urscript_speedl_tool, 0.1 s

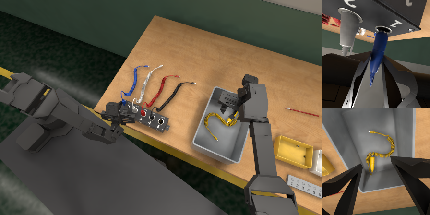R 259 669 242, 0 100 -1, -91 0 43, 56. L -205 754 339, 12 34 93, -99 -1 14, 19. Camera 849, -3 92 38, 100 4 0

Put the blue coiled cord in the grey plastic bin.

speedl(in_tool([0.034, 0.061, -0.085, -0.18, -0.36, -0.18]), a=5) # right
rq_move(49) # right
speedl(in_tool([-0.123, -0.007, -0.027, 0.36, -0.01, 0.14]), a=5) # left
rq_move(218) # left
